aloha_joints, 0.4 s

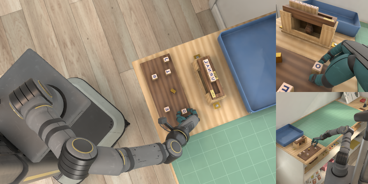R joints 100 58 42 92 24 32 -55, 365 -375 22, 28 45 -85, 85 -52 0, 14, tips 14 20 105, 14 56 106, 6 38 53. Torso joints 522. Base. Camera 162 -346 1319, 11 11 -99, 66 -75 -1
[1.753, 1.015, 0.728, 1.603, 0.420, 0.556, -0.963, 0.18, 0.014, 0.020, 0.105, 0.014, 0.056, 0.106, 0.006, 0.038, 0.053, 0.522, 0.000, 0.000, 0.000]

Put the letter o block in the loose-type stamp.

[1.761, 0.922, 0.737, 1.620, 0.427, 0.609, -0.916, 0.25, 0.013, 0.017, 0.105, 0.013, 0.061, 0.106, 0.006, 0.037, 0.061, 0.522, 0.000, 0.000, 0.000]
